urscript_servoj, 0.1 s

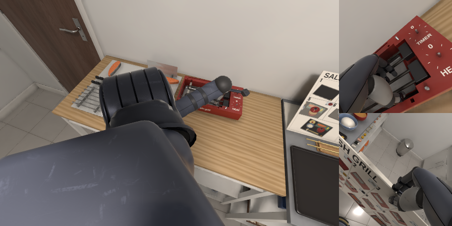R joints -4 124 7 125 93 -68 85, 417 -375 384, -16 14 -98, 73 -65 -21, 0, tips 15 39 125, 21 54 125, 4 50 126, -13 47 122, -27 50 109. L joints 2 24 13 98 -1 -82 45, 459 482 54, -6 -4 -100, -57 -82 7, 24, tips 15 -19 125, 15 -74 125, 7 -43 74, -10 -39 64, -22 -39 59. Torso joints 846. Base. Head 73 56. Camera 72 67 695, 17 53 -83, 95 -30 0
servoj([-0.0734, 2.1685, 0.1180, 2.1874, 1.6303, -1.1891, 1.4806]) # right
rq_move(255) # right
set_thumb([0.015, 0.039, 0.125]) # right
set_index([0.021, 0.054, 0.125]) # right
set_middle([0.004, 0.050, 0.126]) # right
set_ring([-0.013, 0.047, 0.122]) # right
set_little([-0.027, 0.050, 0.109]) # right
servoj([0.0309, 0.4166, 0.2187, 1.7183, -0.0170, -1.4391, 0.7899]) # left
rq_move(191) # left
set_thumb([0.015, -0.019, 0.125]) # left
set_index([0.015, -0.074, 0.125]) # left
set_middle([0.007, -0.043, 0.074]) # left
set_ring([-0.010, -0.039, 0.064]) # left
set_little([-0.022, -0.039, 0.059]) # left
set_torso([0.846])
set_base([0.000, 0.000, 0.0000])
set_head([1.2655, 0.9780])

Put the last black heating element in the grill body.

servoj([-0.0712, 2.1688, 0.1186, 2.1871, 1.6328, -1.1909, 1.4791]) # right
set_thumb([0.013, 0.054, 0.119]) # right
set_index([0.020, 0.046, 0.122]) # right
set_middle([0.005, 0.043, 0.122]) # right
set_ring([-0.013, 0.046, 0.121]) # right
set_little([-0.027, 0.049, 0.109]) # right
servoj([0.0416, 0.4241, 0.2254, 1.7576, -0.0113, -1.4831, 0.7814]) # left
rq_move(208) # left
set_thumb([0.015, -0.025, 0.125]) # left
set_index([0.015, -0.070, 0.125]) # left
set_middle([0.007, -0.043, 0.075]) # left
set_ring([-0.010, -0.040, 0.066]) # left
set_little([-0.021, -0.039, 0.059]) # left
set_base([0.000, 0.000, 0.0001])
set_head([1.2645, 0.9777])
